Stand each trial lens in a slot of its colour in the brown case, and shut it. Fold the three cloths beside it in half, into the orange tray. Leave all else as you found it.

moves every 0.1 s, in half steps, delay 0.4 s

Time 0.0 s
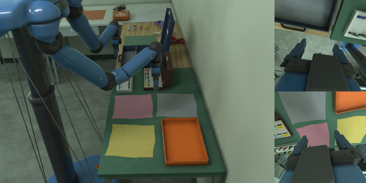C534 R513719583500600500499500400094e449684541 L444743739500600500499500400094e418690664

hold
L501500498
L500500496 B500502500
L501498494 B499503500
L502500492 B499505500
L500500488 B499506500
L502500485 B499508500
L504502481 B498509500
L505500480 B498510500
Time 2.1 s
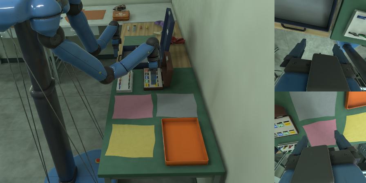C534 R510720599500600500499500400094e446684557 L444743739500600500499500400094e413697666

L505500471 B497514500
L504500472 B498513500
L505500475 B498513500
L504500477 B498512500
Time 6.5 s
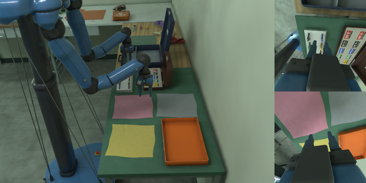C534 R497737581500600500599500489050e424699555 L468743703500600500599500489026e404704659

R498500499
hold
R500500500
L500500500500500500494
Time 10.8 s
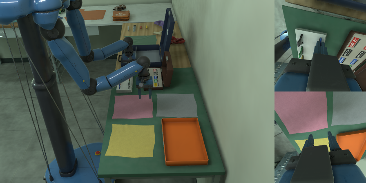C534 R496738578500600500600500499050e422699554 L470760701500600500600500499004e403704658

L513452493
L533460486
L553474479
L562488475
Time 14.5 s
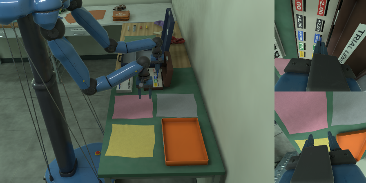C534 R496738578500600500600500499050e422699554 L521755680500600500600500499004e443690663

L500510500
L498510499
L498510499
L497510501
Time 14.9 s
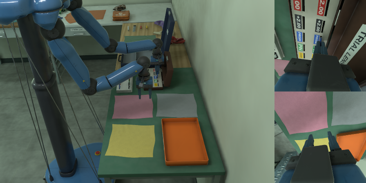C534 R496738578500600500600500499050e422699554 L521757680500600500600500499004e443690663

L497506501
L498504499
hold
hold
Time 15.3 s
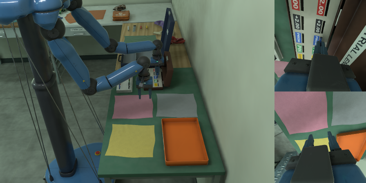C534 R496738578500600500600500499050e422699554 L521759680501600500600499499004e443690663

hold
L499500502500500500516
hold
hold
L498498499
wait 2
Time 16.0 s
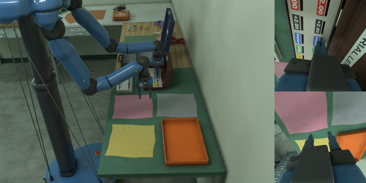C534 R496738578500600501600500499050e422699554 L521760680501600500600499499004e443690663

hold
hold
hold
hold
L500490500
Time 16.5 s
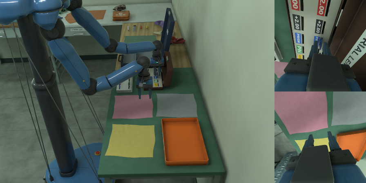C534 R496738578500600500600500499050e422699554 L521760680500600500600500499020e443690663

L500480500
L498470499
L496462500
L485458503
L467458507
L445474508
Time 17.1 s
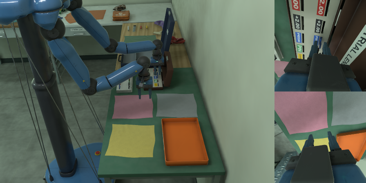C534 R496738578500600500600500499050e422699554 L521758680500600500600500499020e443690663

L430490511
L421498513
L421500513
L424502513
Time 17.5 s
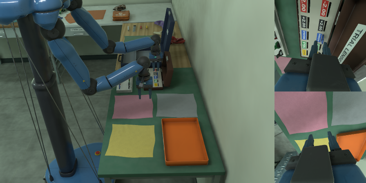C534 R497738578500600501600500499050e422699554 L517749681501600500600499499020e439693663

L422502512
L422502512
L422500512
L423500514
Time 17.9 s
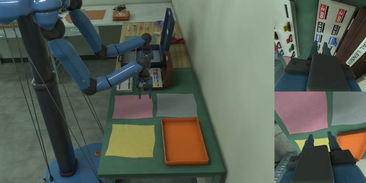C534 R496738578500600501600500499050e422699554 L501748683501600500600499499020e424699661

L426506514
L442524509
L462540506
L480544503
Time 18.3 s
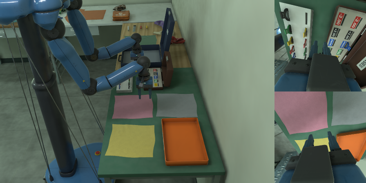C534 R496738578500600501600500499050e423699554 L484748686501600500600499499020e409703658

L496542500
L500532500
L500520500
L500510500
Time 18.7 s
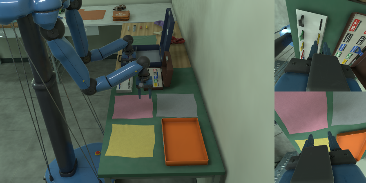C534 R496738578500600501600500499050e422699554 L471753688501600500600499499020e399704654

L500502500
hold
hold
L500500500500500500497
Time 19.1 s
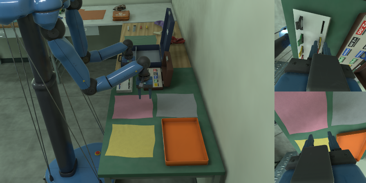C534 R497738578500600500600500499050e422699554 L470760688500600500600500499020e397704654

hold
hold
L500498500500500500497
hold
L500500500500500500497
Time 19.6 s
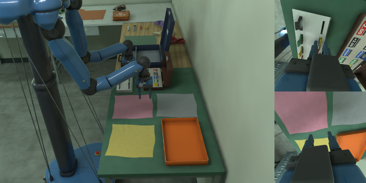C534 R496738578500600500600500499050e422699554 L470761688500600500600500499020e397704654

hold
L500500500500500500497
hold
L500498500500500500497
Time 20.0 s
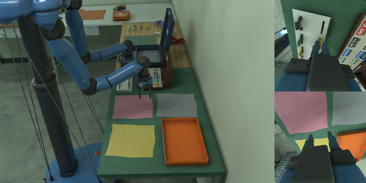C534 R496738578500600500600500499050e422699554 L470760688500600500600500499011e397704654

hold
hold
L500500500
hold
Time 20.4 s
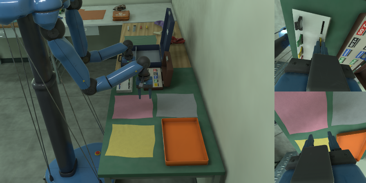C534 R496738578500600500600500499050e422699554 L470761688500600500600500499004e398704654

L500500500500500500506
hold
hold
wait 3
L500492500
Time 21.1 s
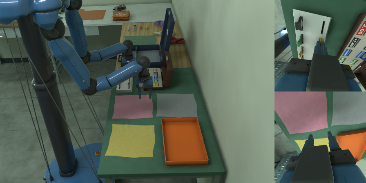C534 R496738578500600500600500499050e422699554 L470761688500600500600500499004e398704654

L500482500
L500474500
L501466498
L504458497
L510454494
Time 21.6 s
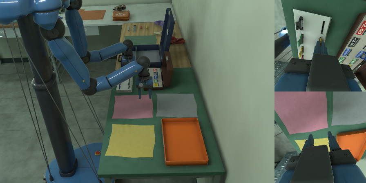C534 R496738578500600500600500499050e422699554 L470759688500600500600500499004e398704654

L526460482
L542472471
L554486464
L558496461
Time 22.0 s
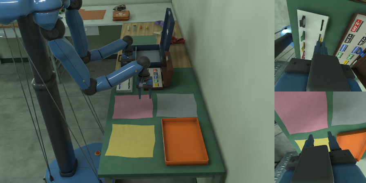C534 R496738578500600500600500499050e422699554 L470751688500600500600500499004e398704654

L558498461
L556498460
L556500460
L558500461
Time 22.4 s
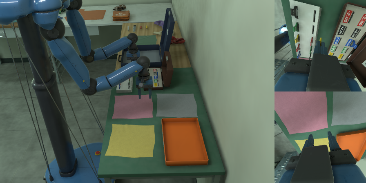C534 R496738578500600500600500499050e422699554 L480746681500600500600500499004e405704656

L559498460
L559498460
L558498461
L558498461
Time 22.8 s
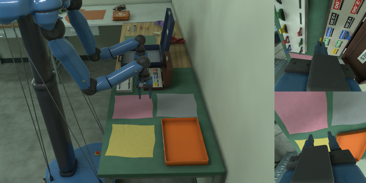C534 R496738578500600500600500499050e422699554 L493746672500600500600500499004e415702657

L555498462
L555500462
L551504466
L542510471
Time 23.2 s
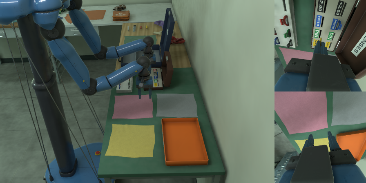C534 R496738578500600500600500499050e422699554 L507746664500600500600500499004e427699656

L526520482
L511526492
L503524499
L500518500
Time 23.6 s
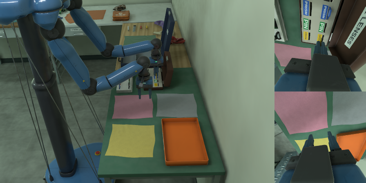C534 R496738578500600500600500499050e422699554 L519747656500600500600500499004e438694654

hold
hold
hold
hold
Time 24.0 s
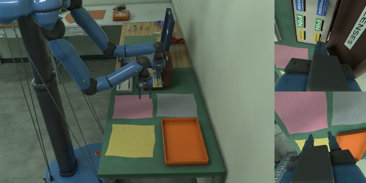C534 R496738578500600500600500499050e422699554 L521752654500600500600500499004e441692653

hold
L500502500
L500506500
L500508500
L500510500
L500510500
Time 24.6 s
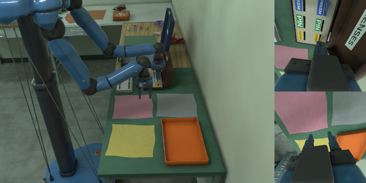C534 R496738578500600501600500499050e422699554 L521753654500600500600500499004e441692653

L500510500
L500510500
L498510499
L498510499
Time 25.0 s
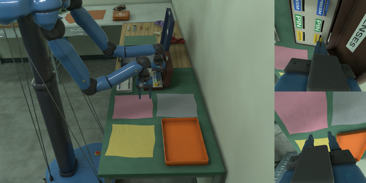C534 R496738578500600500600500499050e422699554 L521755654500600500600500499004e441692653

L500498500
hold
hold
hold
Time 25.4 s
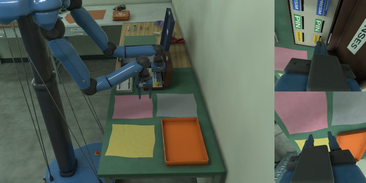C534 R496738578500600501600500499050e422699554 L521757654500600500600500499004e442692653

hold
hold
hold
L497498501
hold
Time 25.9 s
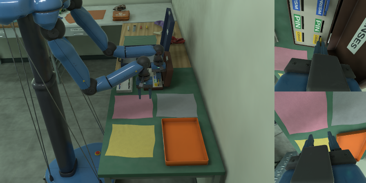C534 R496738578500600500600500499050e422699554 L521757654500600500600500499004e442692653

L497498501
L497500501
L498502499
L500506500
L500508500
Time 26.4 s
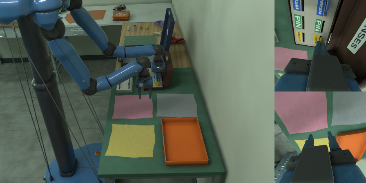C534 R496738578500600500600500499050e422699554 L521756654500600500600500499004e441692653

L500508500
L500508500
L500508500
L498506499
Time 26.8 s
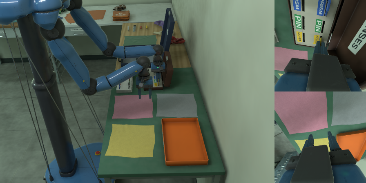C534 R496738578500600500600500499050e422699554 L521757654500600500600500499004e441692653

L498506499
L500506500
hold
hold
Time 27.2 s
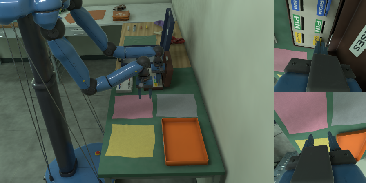C534 R496738578500600500600500499050e422699554 L521759654500600500600500499004e441692653

hold
L500500500500500500516
hold
hold
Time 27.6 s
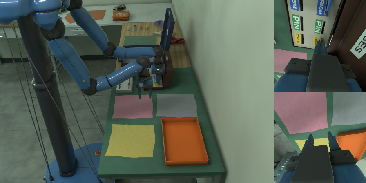C534 R496738578500600500600500499050e422699554 L521760654500600500600500499004e441692653

hold
hold
hold
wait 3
L498490499
